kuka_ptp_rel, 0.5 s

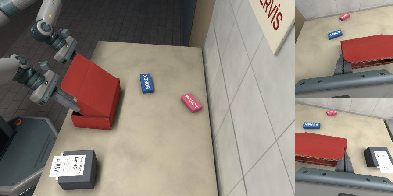R joints 126 26 -123 130 -118 67 110, 611 -110 130, 66 0 -75, 1 -100 1, 2. L joints 116 32 -110 130 61 -78 103, 612 115 131, 66 0 -75, -1 -100 -1, 2. Torso joints 534. Base. Camera 934 -628 815, -5 66 -75, 100 9 1

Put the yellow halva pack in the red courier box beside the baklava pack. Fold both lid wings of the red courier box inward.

R: PTP_REL {A1 0.02, A2 0.09, A3 0.04, A4 -0.21, A5 0.14, A6 -0.10, A7 -0.32}
R: GRIP(4.4)
L: PTP_REL {A1 -0.06, A2 -0.03, A3 -0.03, A4 -0.03, A5 -0.18, A6 -0.07, A7 -0.03}
L: GRIP(42.2)
